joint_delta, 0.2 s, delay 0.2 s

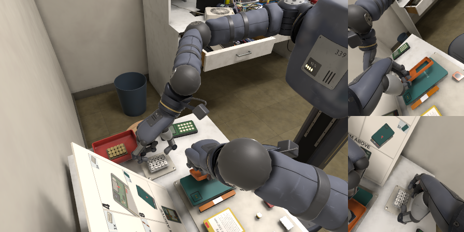R joints 80 15 -80 80 52 -69 64, 647 30 835, -1 17 -99, 99 10 0, 29, tips 16 17 107, 16 77 107, 6 43 74, -10 40 66, -21 39 59. L joints 76 40 -65 84 106 -81 -52, 551 138 867, 0 0 -100, 7 100 0, 0, tips 17 -40 123, 24 -55 125, 6 -54 124, -10 -43 56, -22 -42 51. Torso joints 548. Base. Camera 732 374 1328, -26 -67 -69, -93 35 1

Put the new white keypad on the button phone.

R496499499498498504500501t500500500i500500500m500500500r500500500l500500500 L500500500500500500500501t500492497i499504498m499506497r500500500l500500499 B500500500
